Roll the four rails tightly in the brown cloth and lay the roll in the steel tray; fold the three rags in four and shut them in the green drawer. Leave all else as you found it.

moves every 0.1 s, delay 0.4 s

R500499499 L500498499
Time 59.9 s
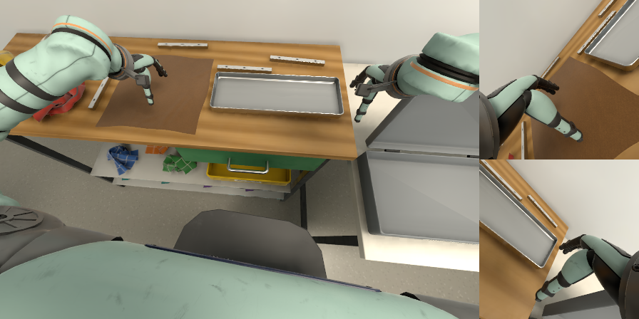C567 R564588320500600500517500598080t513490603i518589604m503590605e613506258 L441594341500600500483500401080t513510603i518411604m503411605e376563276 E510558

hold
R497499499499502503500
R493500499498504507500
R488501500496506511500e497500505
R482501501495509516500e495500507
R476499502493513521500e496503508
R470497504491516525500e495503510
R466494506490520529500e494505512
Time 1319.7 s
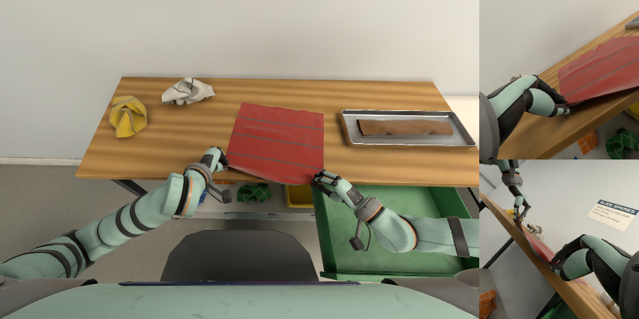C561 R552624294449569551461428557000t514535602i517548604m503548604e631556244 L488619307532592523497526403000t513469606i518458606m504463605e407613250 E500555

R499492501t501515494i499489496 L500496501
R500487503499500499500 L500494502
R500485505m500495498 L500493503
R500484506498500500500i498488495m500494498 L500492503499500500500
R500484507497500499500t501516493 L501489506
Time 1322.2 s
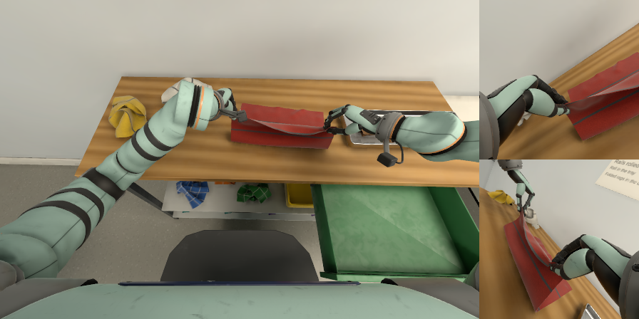C561 R558599325462590520454463580000t513535603i516547605m504548605e628530252 L494599338529595512497513401000t513469606i518458606m504463605e422598283 E500555

R503505518494501497500 L503506517498500500500e519505499
R503505518493501497500 L503506517499500500500e518504499
R503506518493501497500i501487495 L503506517499500500500e518502500
R502507516495501497500 L502508516499500500500e516501500
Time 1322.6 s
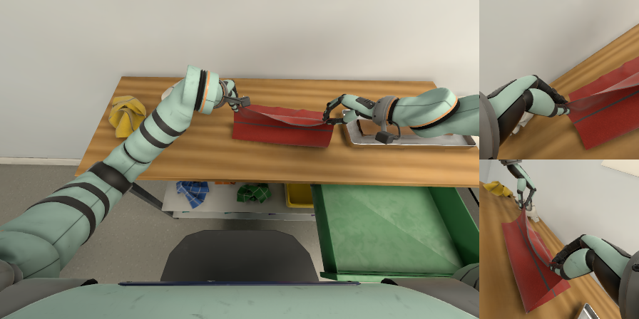C561 R560601332465593511453472584000t513536603i516547605m504548605e625526259 L496601345528596508497510401000t513469606i518458606m504463605e425597285 E500555

R501509513496500497500 L502509514499500500500e515502499
R501510513496500498500 L502510512e515502499
R502510513496501498500m500493497 L502510512499499500500e514501499
R502510513497501498500t501517492e490508516 L502510513e515500500
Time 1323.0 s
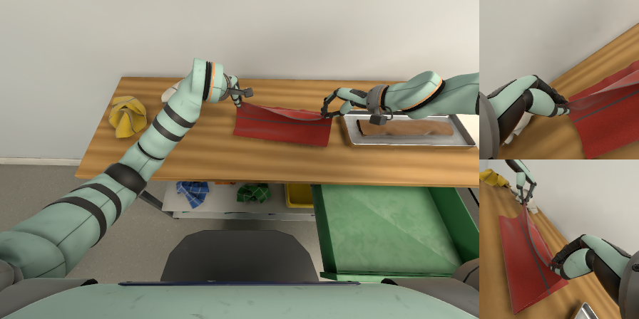C561 R562605341469595501453484587000t514535603i519547605m504548605e617523271 L498605354528596505496506400000t513469606i518458606m504463605e434599285 E500555

R501510513497500498500e491510515 L503510513500500500500e515500500
R501510512e493512513 L502511511e513500500
R502510510e495514510 L501511510e512500499
R501510509e496515509 L501510509e512499499
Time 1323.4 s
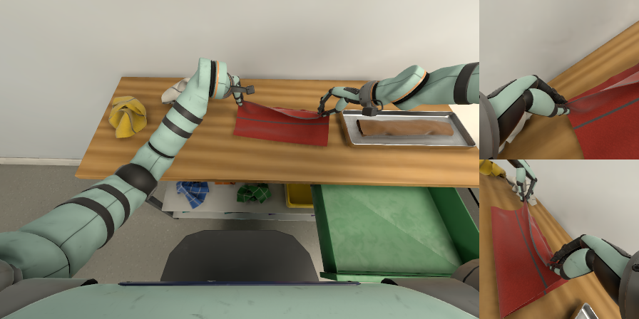C561 R563610347472596495453491588000t515535603i519546605m504548605e613525278 L499610360528596503497504400000t513469606i518458606m504463605e440599285 E500555

R501510508e496514508 L501509509e511498500
R500505505e497510506 L501505505500500500500e508499501
Re498504503
hold
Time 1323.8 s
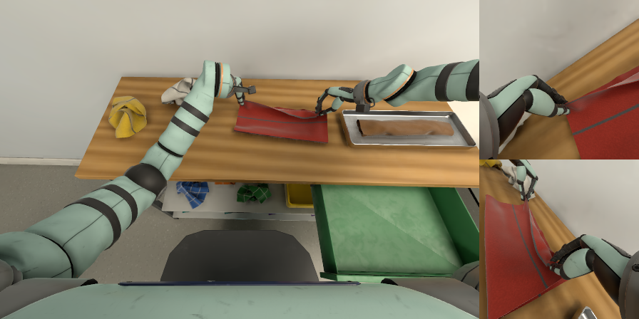C561 R564615351473596493453493588000t515535603i519546605m504548605e611529281 L500615365528596502497504400000t513469606i518458606m504463605e444599284 E500555

hold
hold
hold
R500500498 L499501500
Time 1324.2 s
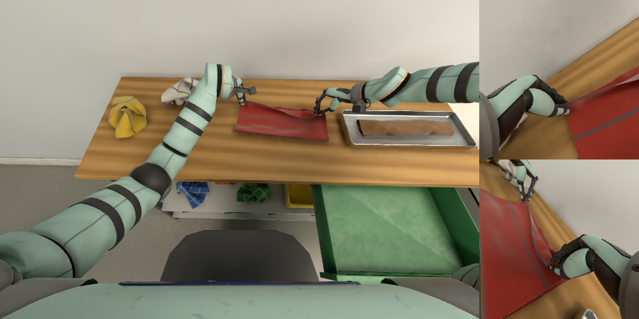C561 R564618354473596494453492588000t515535603i519546605m504548605e610532283 L501618367528596502497503400000t513469606i518458606m504463605e447599284 E500555

R500501496 L499504500
R499501494 L499504499
R499501494 L498504498
R499501494 L498505499
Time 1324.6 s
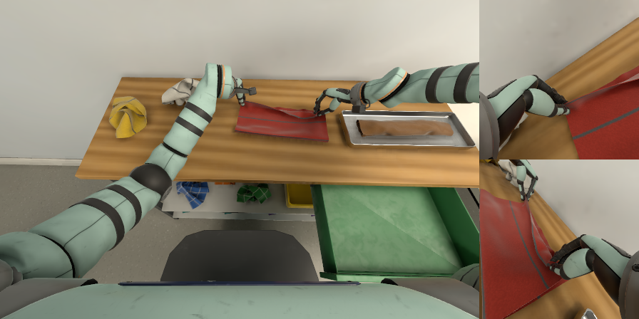C561 R565618353473596494453492588000t515535603i519546605m504548605e610532283 L501618367528596502497504400000t513469606i518458606m504463605e447599284 E500555

R499501495t501517493 L499504499
Rt500511495i498492496m500496498 L499501499t502479491i498511495m500501498
Rt499500499i498500499m500501499 Lt501493496i499499499m500492500
Rt498492501i498505500m500505500 Lt500502498i500490501m500486501
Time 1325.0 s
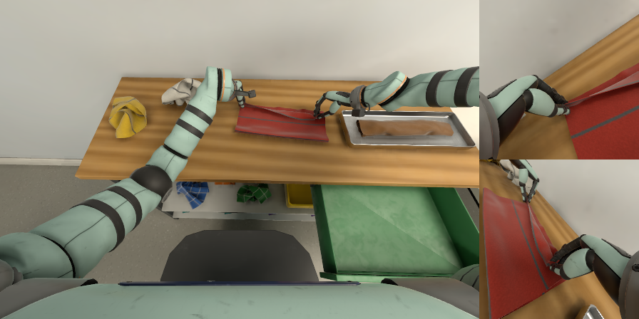C561 R565619352473596494453492588000t515535603i519546605m504548605e611533283 L501620367528596502497504400000t513469606i518458606m504463605e447600283 E500555

Rt498490502i499506501 Lt501504499i501491500m500487501
Rt499490502i500506501m500504501 Lt500506500i501491500m500489501
Rt500496501i500503501 Lt500504500i500497499m500496500
Rt500499500 Lt500501500
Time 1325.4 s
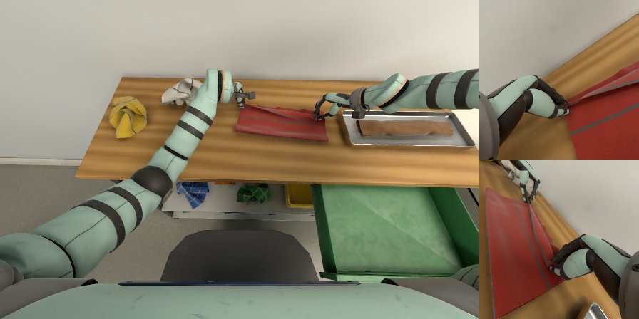C561 R565620351473596494453492588001t514534603i518547605m503548604e611533282 L501621367528596502497503400000t512469605i517456606m504459604e448600283 E500555

Rt500498500i500502500m500502500 Lt500502500i500498500m500499500
Rt500496500i500504500m500505500 Lt500505500i500496500m500496500
hold
Rt500497500 Lt500503500
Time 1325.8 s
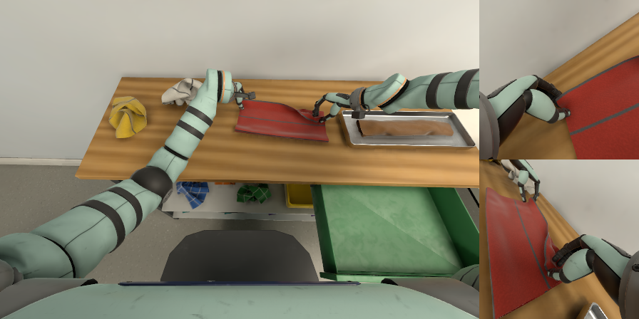C561 R565620351473596494453492588015t513525605i518553606m503553605e611533282 L501622367528596502497503400013t513473604i518448605m504447605e448600283 E500555

hold
hold
R500498500
R500497505 L499496502
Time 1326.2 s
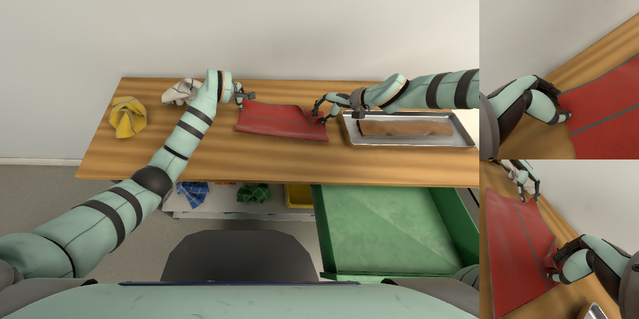C561 R565620351473596494453492588024t512521605i518557606m503558605e611533282 L501622367528596502497503400022t513478604i518444605m504443605e448600283 E500555

R501496511 L499494506e506496505
R501496514 L498493507e507495505
R501495514500500499500 L497493506e505495505
R502491509500498499500 L494490502501499499500
R502489503500495499500t500499500i500501500 L491488496502498498500
R503487501501493499500 L489486493503498498500
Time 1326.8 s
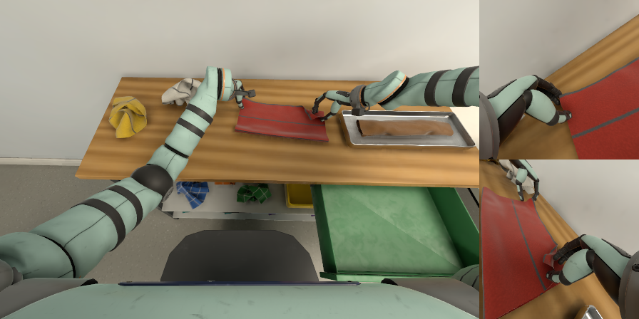C561 R565619354473596494453492588024t512521605i518557606m503558605e610534284 L501620369528596502497504400022t513478604i518444605m504443605e449599284 E500555

R503487501501493499500 L489486494503498498500e489503498
R503487501501493499500 L489488495502498498500e489502499
R503487502501493499500m500501500 L489488495502498498500e491503498
R504487502500494499500 L489487494502498498500e492503497
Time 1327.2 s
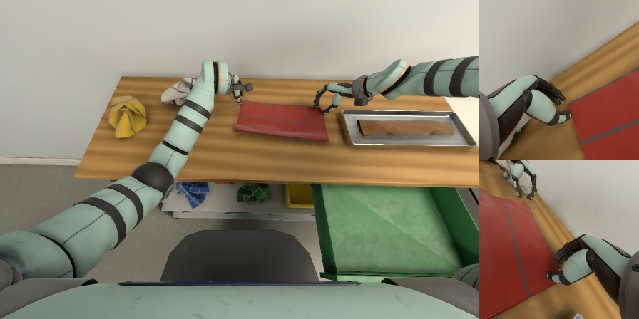C562 R567616358474596492448493585024t512521605i518558606m503558605e608533285 L498616369530595505498505400022t513478604i518444605m504443605e447600283 E500555

R503488502500494499500 L490488494502498498500e491502499
R501492500 L493492497e493500500
L497497498500499499500e498499501
hold
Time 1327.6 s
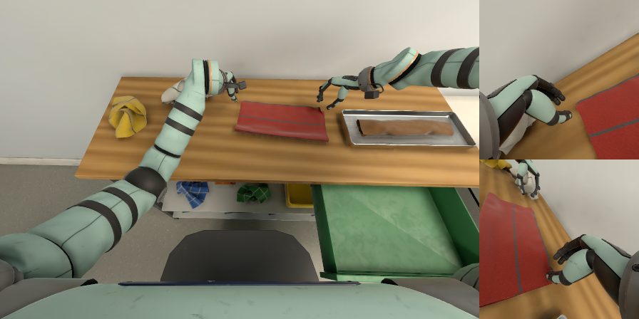C562 R569611359476597491439493579025t512520605i518558606m503558605e608532285 L494611368532594509502509400022t513478604i518444605m504443605e442601282 E500555

hold
R483496497502495499500 L493493494502499500500e490501500
R467494496504490498500t500499500i500501500 L486488488503497500500e480502499
R462493495505488497500 L481486486503496499500e477501498
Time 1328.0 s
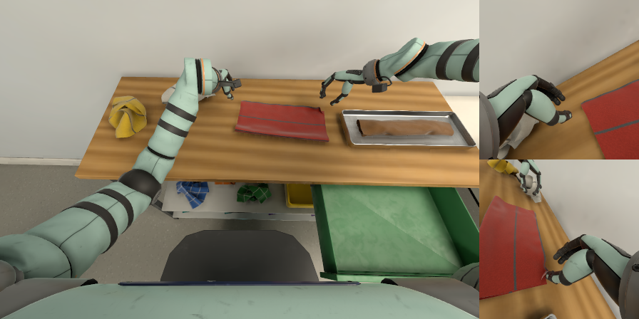C561 R570609360477597490436493576025t512520605i518558606m503559605e608531286 L492609367534594511504511401022t513478604i518444605m504443605e441602282 E500555

R462493495504488498500 L482486486502495499500e481501496
R463494495504489498500 L483486487502495499500
R463494495504489498500m500501500 L484487487503496499500
R463494495504489498500 L484487487503496500500
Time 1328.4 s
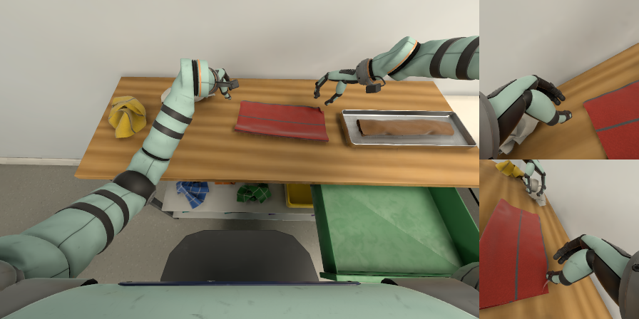C562 R563608359479597491430492571026t512520605i518558606m503559605e606530287 L489606364533593514506513401022t513478604i518444605m504443605e435602281 E500555

R463494495505489498500 L484487486502496500500
R463494495504489498500e485503510 L483486487502496499500
R463495495504489499500e483504511 L483487486503496499500
R467501496503490498500 L484488486503496500500
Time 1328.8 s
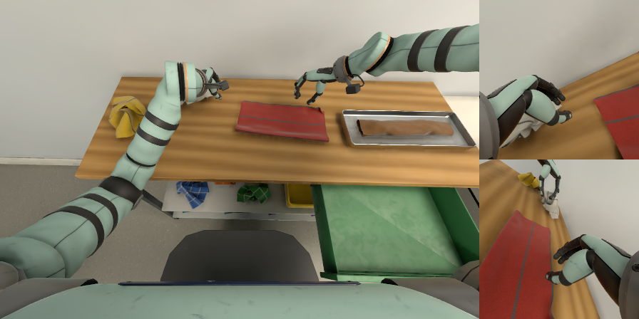C561 R545606357485599494417491555027t512520605i518559606m503559605e598528293 L481600359533592522514518403022t513478604i518444605m504443605e427604278 E500555

R471507497502492498500 L484489486503496500500
R473510497501493498500 L484490486503496500500
R474510498501494498500 L484490486504497501500
R474510498502494498500 L484490485504497501500
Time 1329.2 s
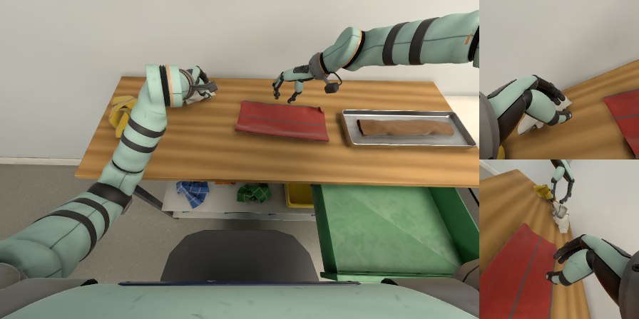C562 R531604356488599498410490542027t512520605i518559606m503560605e593528296 L475595354533591527520521404022t513478604i518444605m504443605e422605276 E500555

R473511497502493497500 L484490485503497500500
R473511497502493497500 L484490485503497500500
R474510497501494498500 L484490486504497500500
R474510497501494498500 L485490486504496500500
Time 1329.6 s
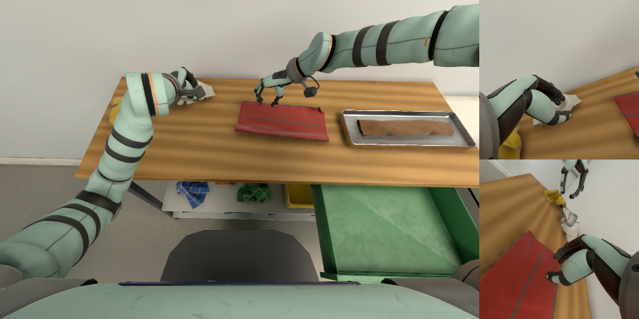C561 R519609356492600498405493531027t512520605i518559606m503560605e584531301 L467591348531589534525526407022t513478604i518444605m504443605e417605272 E500555

R475510498502494498500 L486490486503496501500
R485505498 L492494491
hold
R501498499500500500500 L501498499
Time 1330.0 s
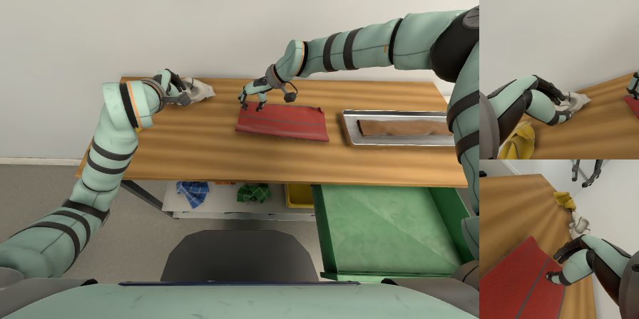C561 R507614355496600499402496521027t512520605i518559606m503560605e573534305 L460587342529587540530531410022t513478604i518444605m504443605e411606268 E500555

hold
hold
hold
hold
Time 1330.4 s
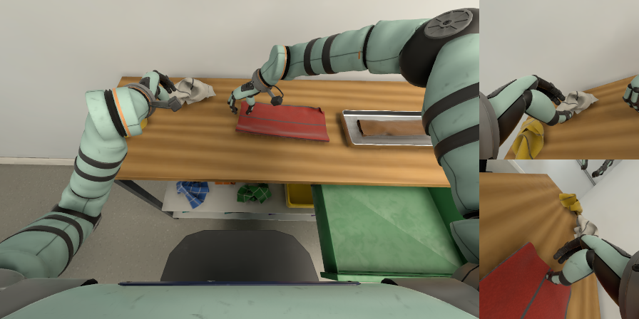C561 R500617355498600501401498516027t512520605i518559606m503560605e567537306 L456585339527586543533534412022t513478604i518444605m504443605e408606266 E500555

L501498499
R501498498
hold
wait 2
R501503499
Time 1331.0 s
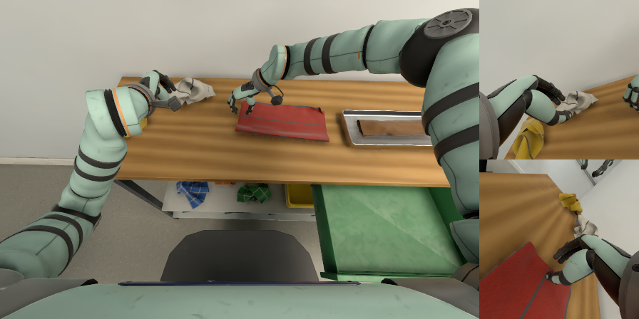C561 R500617355498600500401498516027t512520605i518559606m503560605e567537306 L456585339527586543532534412022t513478604i518444605m504443605e408606266 E500555

R501507498
R501508498
R501508498
R501506498
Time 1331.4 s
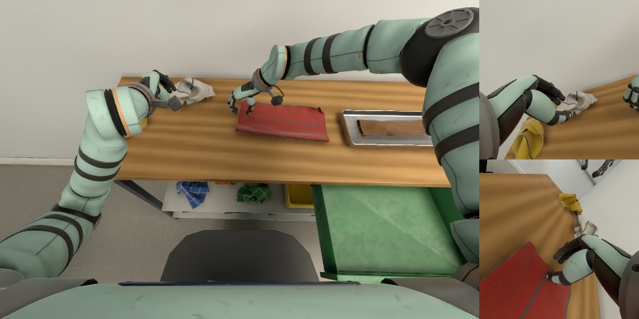C561 R501617355498600500401498516027t512520605i518559606m503560605e567537306 L456585339527586543532534412022t513478604i518444605m504443605e407605266 E500555

R500504498
R500503499
R501502499
R501503499t501500500
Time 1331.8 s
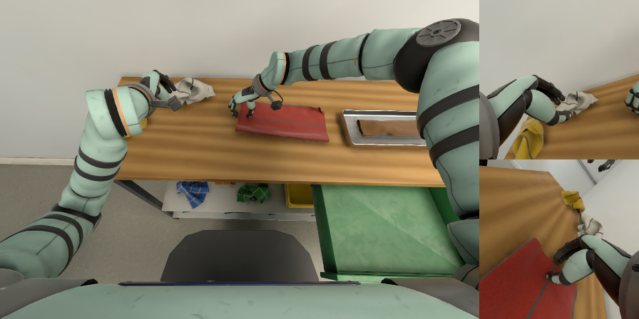C561 R501622354498600500401498516027t512520605i518559606m503560605e567540307 L456585339527586543532534412022t513478604i518444605m504443605e407605266 E500555

Rt501502500i500498500m500497500
Rt501504500i500495499m500499500
Rt501502500i500498499m500498500
Rt501505499i500496499
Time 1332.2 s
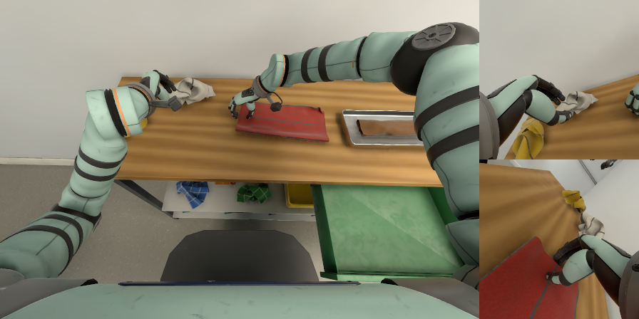C561 R501623355498600501401498516027t512520604i518559606m503560605e567541307 L456585339527586543532534412022t513478604i518444605m504443605e407606267 E500555

Rt501510498i500494499m500497499
Rt502516496i500490497m500495498
hold
Rt501511497i499493498m500496499
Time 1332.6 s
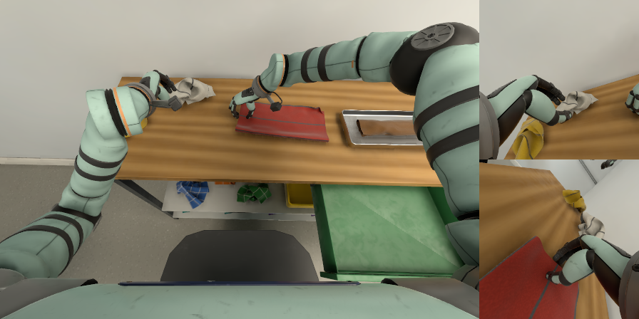C561 R501623355498600501401498516024t512520604i518556605m503558605e566541307 L456585339527586543532534412022t513478604i518444605m504443605e407606267 E500555

hold
Rm500497500
Rt501506498i500496499m500497500
Rm500497500
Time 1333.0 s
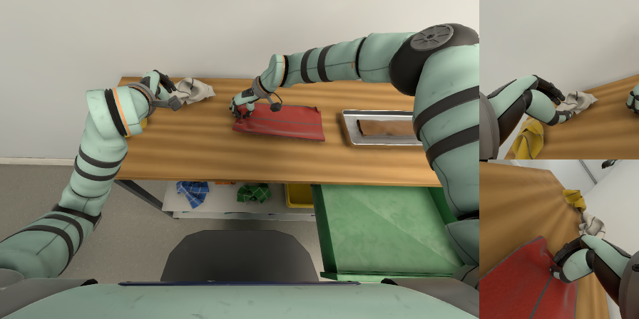C561 R501623355498600500401498516005t513533601i518547603m503553603e566541307 L456585339527586543532534412022t513478604i518444605m504443605e408605266 E500555

Rt501507498i500495499m500497500
hold
Rt501508498i500494499m500497500
Ri500494498m500497499
R501500499t501509497i500493498m500497499
R501497498m500497499
R501494498t501509497
R500491499i499492497
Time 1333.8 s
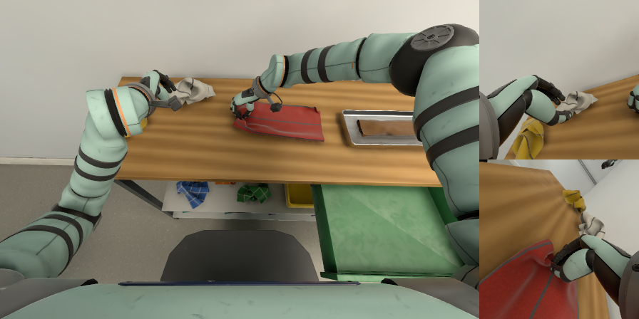C561 R501623355498600501401498516001t513534602i517546604m503550604e567542307 L456585339527586543532534412022t513478604i518444605m504443605e408606267 E500555

R500490499t501509497m500498500
R500490498t501510497i499491497
R500490498
Rt502510496
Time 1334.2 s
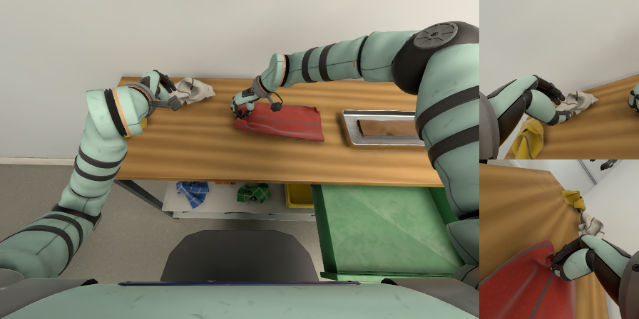C561 R501622354498600500401498516000t513534602i518546604m503547603e567540307 L456585339527586543532534412022t513478604i518444605m504443605e408605266 E500555

Rt502511496i500489496m500498499
hold
R501498499
Rm501498500
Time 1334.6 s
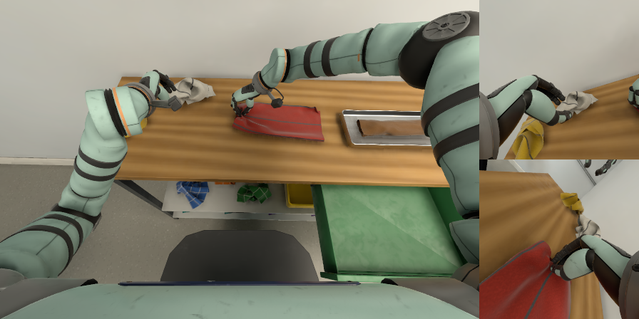C561 R501618354498600501401498516000t512535603i517547605m503546604e567538306 L456585339527586543532534412022t513478604i518444605m504443605e407605266 E500555

hold
hold
Rt501512495m500498499
R500500499i498489496
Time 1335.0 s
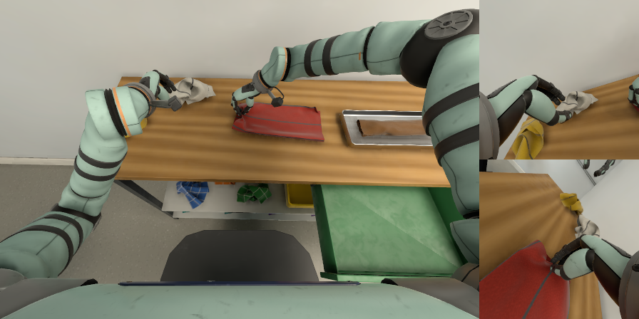C561 R501618354498600500401498516000t513535603i519546605m503545603e567537306 L456585339527586543532534412022t513478604i518444605m504443605e407605266 E500555

R499503499
R499505499
R499506499m500498499
R499505498t502511496i500490496m500499500
Rt501503499i500497498m500503501
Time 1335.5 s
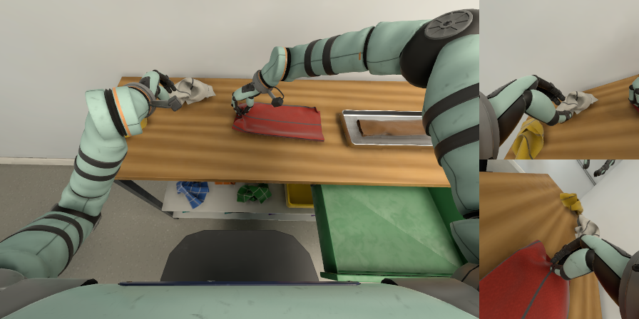C561 R501619354498600500401498516000t513534603i518546605m504544604e567538307 L456585339527586543532534412022t513478604i518444605m504443605e407605266 E500555

Rt501495501i500504500m500507502
Rt500492501i500507500m500508501
Rt500491501i500507500
Rt500494501i500504500
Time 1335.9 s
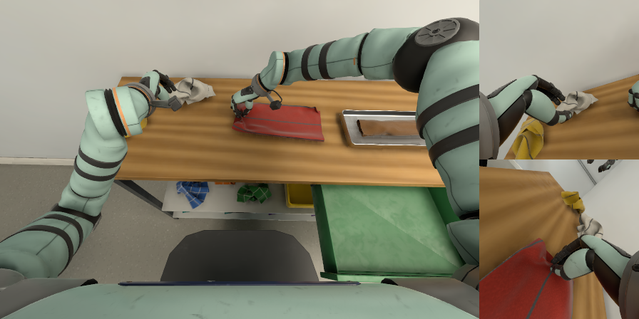C561 R500621354498600500401498516000t512534603i518546605m504544604e566540307 L456585339527586543532534412022t513478604i518444605m504443605e407605266 E500555

Rt500498500
hold
R501498499t500497500i500503500m500504500
R501497499
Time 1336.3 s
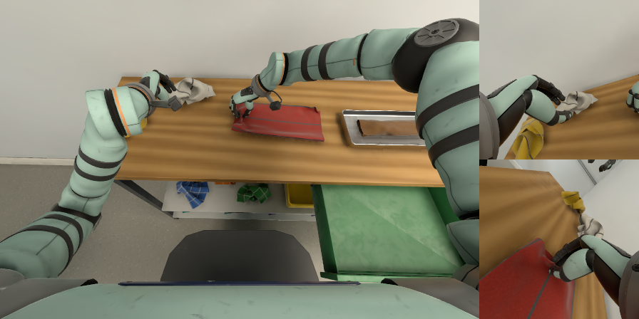C561 R500621354498600500401498516011t513528604i518551605m504552605e566540307 L456585339527586543532534412022t513478604i518444605m504443605e407605266 E500555

Rt500494500i500506500m500506500
R500497499t500495500i500505500
R500497499
hold
hold
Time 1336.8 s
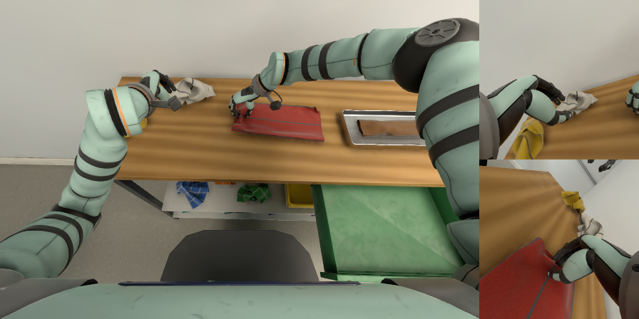C561 R500621354498600500401498516018t513524604i518555605m504555605e567540307 L456585339527586543532534412022t513478604i518444605m504443605e407605266 E500555

hold
R501500498500500499500
R502502498500500498500
R502504498500500498500
R502504499500500498500
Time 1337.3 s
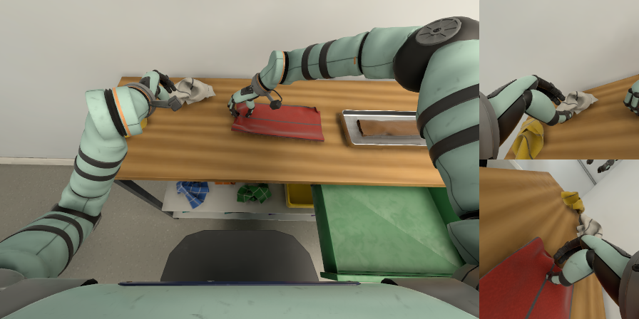C561 R500621355498600500401498516027t512519604i518560605m504559605e566539307 L456585339527586543532534412022t513478604i518444605m504443605e407605266 E500555

R501503499500500498500
R501503498500500498500
R502504498500500498500
hold
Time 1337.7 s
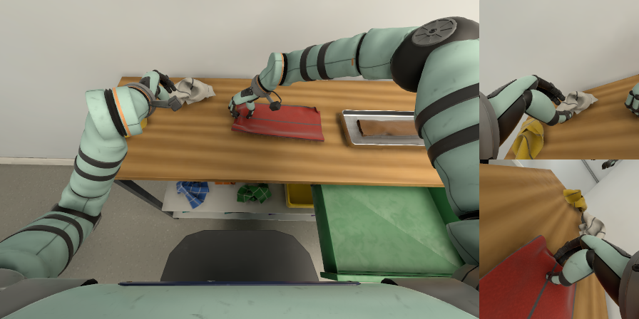C561 R501622354500600500401500516027t512519604i518560605m504559605e566540307 L456585339527586543532534412022t513478604i518444605m504443605e408605266 E500555

Rm500501501
Ri500500501
Rt500502501i500499501m500498501
Rt500503500i500499500m500499500
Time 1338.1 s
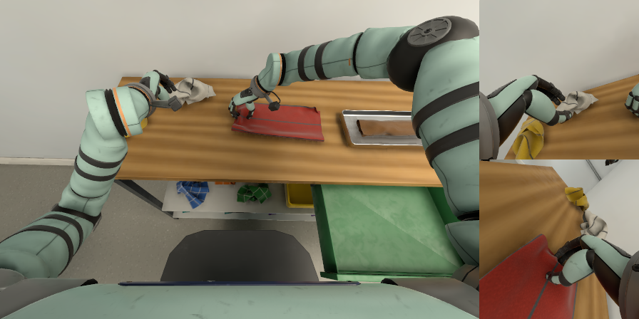C561 R501623355503600500401503516027t513519604i518560605m504559605e564539307 L456585339527586543532534412022t513478604i518444605m504443605e408606267 E500555

Rt501510498i500495499m500497499
Rt501516495i500490497m500494498
Rt502516496i500489498
Rt501511497
Rm500497500
Rt500505498i500496499m500497500
